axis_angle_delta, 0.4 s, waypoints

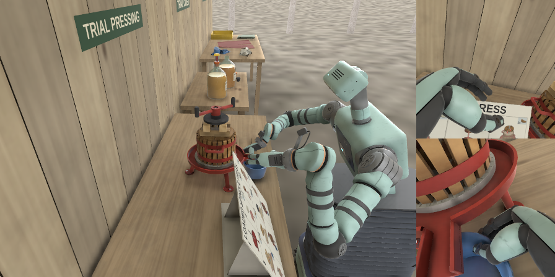R 560 -100 51, 21 78 -59, 81 -47 -35, 0, tips 13 31 103, 20 41 103, 6 42 104. L 539 282 331, 29 -81 -50, -94 -34 0, 34, tips 12 -16 104, 20 -63 105, 5 -62 105. Base. Camera 614 1038 816, 10 -87 -48, -99 -10 -2

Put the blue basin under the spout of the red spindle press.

right position: -0.1 0.1 -0.6; rotation: -0.81 -0.23 0.54 1.0; thumb: 0.4 2.2 -1.0; index: -0.2 -0.6 -0.3; middle: -0.3 -1.7 -1.2
left position: 0.0 0.0 0.0; rotation: 1.00 0.02 0.05 0.1; gripper: 3.5; thumb: 0.0 0.1 0.0; index: 0.0 0.0 0.0; middle: 0.0 0.0 0.0
base: 0.0 0.0 0.0
